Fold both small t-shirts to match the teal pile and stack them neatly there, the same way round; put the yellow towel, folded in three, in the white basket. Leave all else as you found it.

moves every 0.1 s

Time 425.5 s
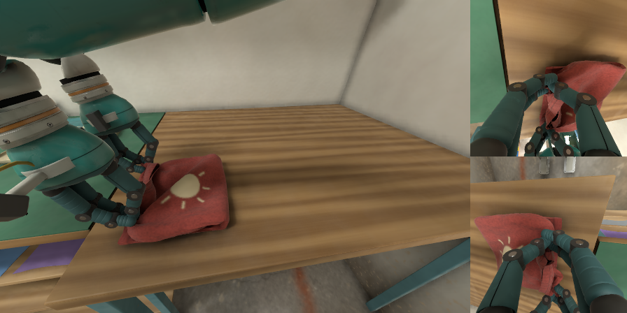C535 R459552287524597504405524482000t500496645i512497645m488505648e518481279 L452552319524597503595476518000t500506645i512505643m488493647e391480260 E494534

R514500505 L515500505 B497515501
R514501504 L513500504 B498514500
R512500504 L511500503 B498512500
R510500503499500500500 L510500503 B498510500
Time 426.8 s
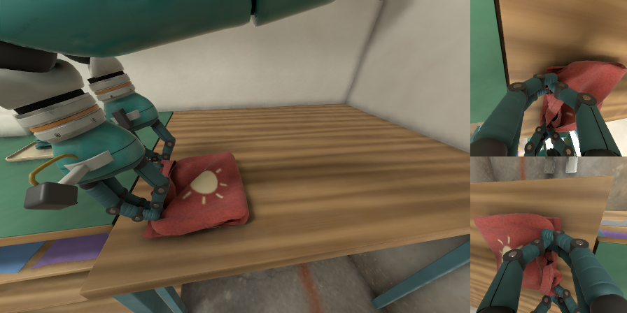C535 R467553290524597503405524482000t500496645i512497645m488505648e526481283 L459552321524597503595476518000t500506645i512505643m488493647e396480265 E494534

hold
hold
R503502502499500507500 L505502500499500507500
R507503503498500513500 L511504501498500513500
R510503504497501516500 L515505502498500516500
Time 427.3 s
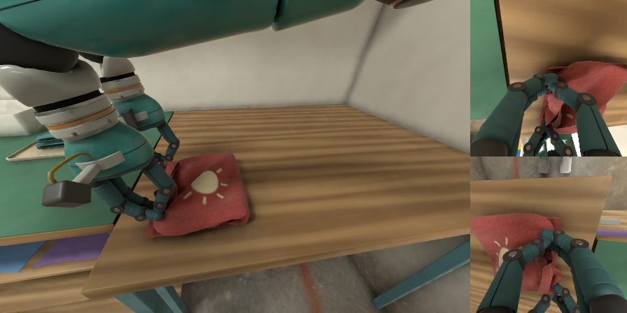C535 R468553290515599502403515481000t500496645i512497645m488505648e533482286 L461553321515599502597485518000t500506645i512505643m488493647e401479268 E494534

R508503504497500516500 L513504501498500515500
R505502502499500510500 L507503500499500510500
hold
L499500500
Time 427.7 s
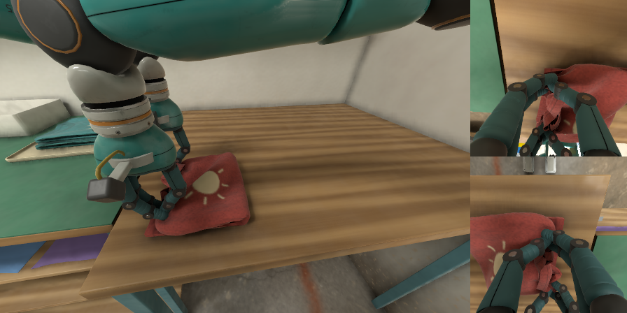C535 R470554291500600500402500482000t500496645i512497645m488505648e543484289 L464554321500600500598500519000t500506645i512505643m488493647e409478273 E494534

R499501500499500500500
hold
R501500500500500500500
hold
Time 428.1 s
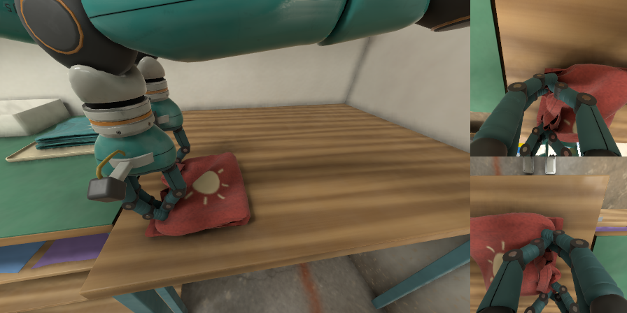C535 R470554291500600500402500482000t500496645i512497645m488505648e543484289 L464554321500600500598500519000t500506645i512505643m488493647e409478273 E494534

hold
R499500500 L499500500
R497500500t500519488i500491494m500481490 L498501500t500482489i500505496m500517491
R497501500t500495498i500513501m500504497 L497501499t500504498i500485503m500496498
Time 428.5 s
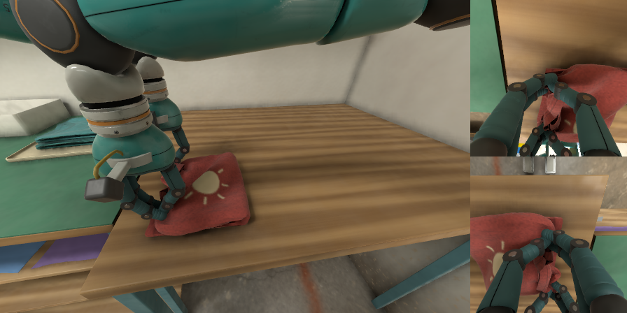C535 R469554291500600500402500482000t500496645i512498645m488505648e543484289 L464554321500600500598500519000t500506645i512504643m488493647e409478273 E494534

R497501500t500474500i500531502m500525498 L497501499t500525501i500470504m500476500
R497501499t500467501i500535502 L497500499t500532501i500465504m500476500
R497500499t500469501i500529501m500526500 L498500500t500531501m500472500
R497500500t500481500i500516500m500516500 L498500500i500482500m500486499
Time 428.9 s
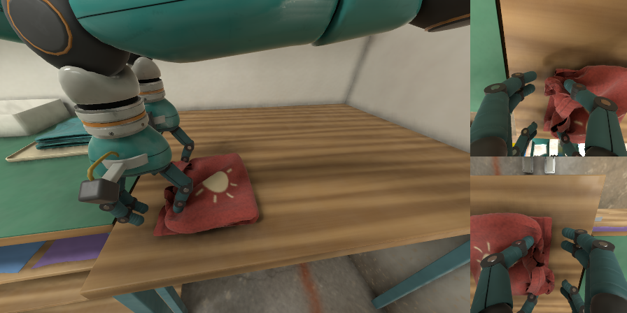C535 R468554291500600500402500482049t500464646i512531647m488530647e542485289 L463554321500600500598500519051t500537645i512471647m488467647e408478272 E494534

R497500500t500490499m500509500 L498501499t500505500m500493500
R497500499t500498500 L497501499t500499500m500499500
R498500499t500502500m500501500 L497500500t500497500
R498500500t500504500 L497500500t500498500
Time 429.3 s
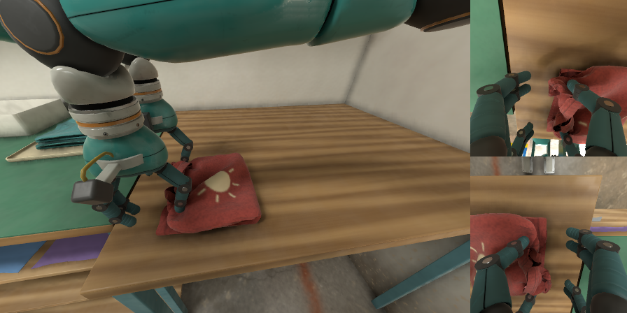C535 R467554291500600500402500482058t500460645i512535647m488536647e541485288 L461554321500600500598500518057t500538645i512465647m488463647e407478272 E494534

R497501500 L497500499
R497501499 L497501499
R497500499 L497500500
R497500499 L497500500
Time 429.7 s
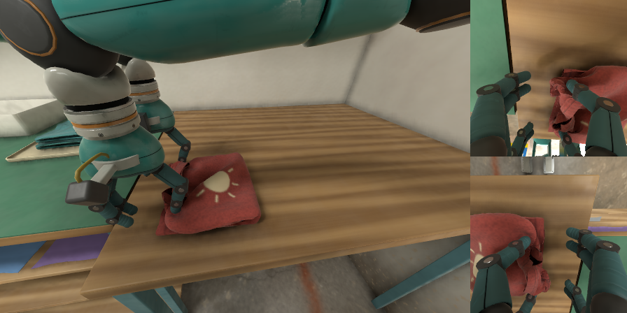C535 R465554290500600500402500482056t500462645i512535647m488536647e539485288 L460554321500600500598500519057t500537645i512464647m488463647e406478271 E494534

R497500499 L497500499
R497501500 L497501499
R497500500
R498500500 L498500500
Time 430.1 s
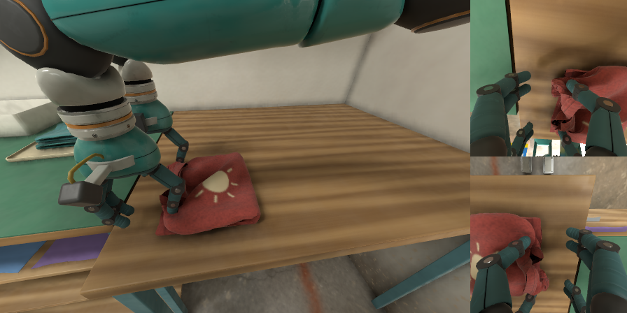C535 R464554290500600500402500482056t500462645i512535647m488536647e538485287 L459555321500600500598500519057t500537645i512464647m488463647e405477271 E494534

R498500499 L497500499
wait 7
Rt500501501
hold
hold
Rt500501500
hold
Rt500504500i500497500m500497500
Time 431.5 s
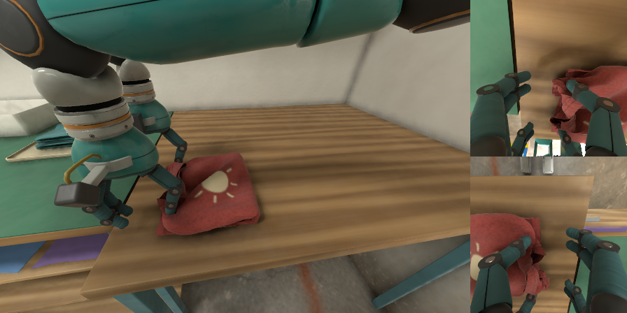C535 R464554290500600500402500482055t500463646i512535647m488536647e538485287 L458555320500600500598500519057t500537645i512464647m488463647e405477271 E494534

R500498501501500500500t500506500i500495500m500495500
R500495501502500500500i500495500m500495500
R500493502504500499500t500505500i500495500m500495500
R500492503505500499500t500503499i500498500m500498500
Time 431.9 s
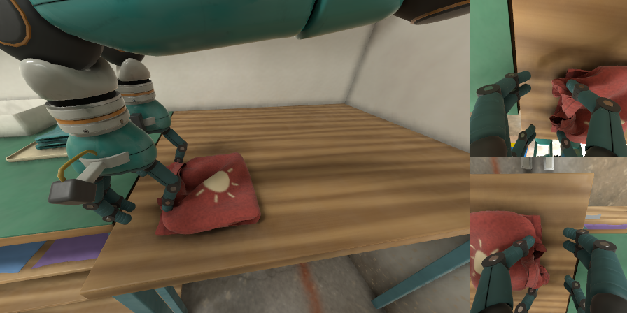C535 R464552291501600504402502482044t500469646i512530647m488531647e537483288 L458555320500600500598500519057t500537645i512464647m488463647e405477271 E494534

R501493506506500499500t500508498i500494499m500494499
R502496509507500498500t500501500i500498500m500498500
R503501509508500498500
R502505508508500498500i500501500
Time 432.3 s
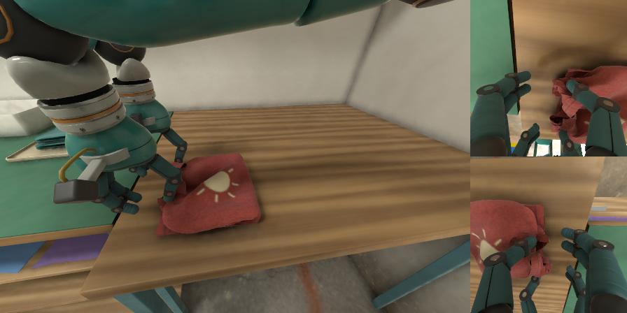C535 R465551294503599515402506482039t500472646i512528647m488528647e537481288 L458555320500600500598500519057t500537645i512464647m488463647e405477271 E494534

R502507506506500499500t500499500
R500508502
R500508500
R500507500
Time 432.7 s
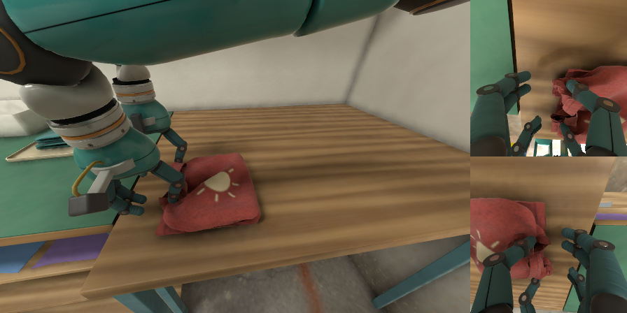C535 R465555296504598518402507482040t500471646i512528647m488528647e536482287 L458555320500600500598500519057t500537645i512464647m488463647e405477271 E494534

R500504500
hold
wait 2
R501501500t500505500i500495500m500495500 L502500500t500495500i500505500m500505500
R502500500 L503500501500500499500
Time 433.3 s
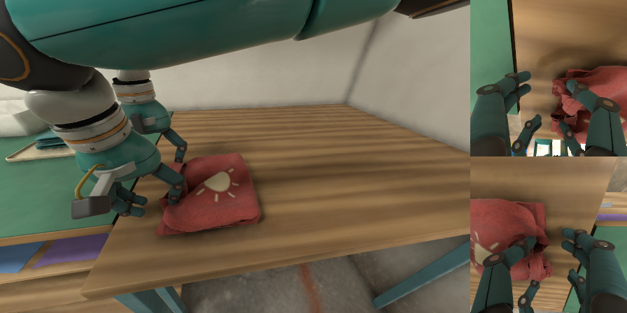C535 R465555295504598518402507482039t500472646i512527647m488528647e536483287 L459555320500600500598500519055t500537645i512465647m488464647e405477271 E494534

R503500501t500505500i500495500m500495500 L504501501t500495500i500505500m500505500
R503500501t500505500i500495500m500495500 L503501500500500499500t500495500i500505500m500505500
Rt500505500i500495500m500495500 L503500500t500495500i500505500m500505500
R502500500t500505500i500495500m500495500 L503500501500500499500t500495500i500505500m500505500
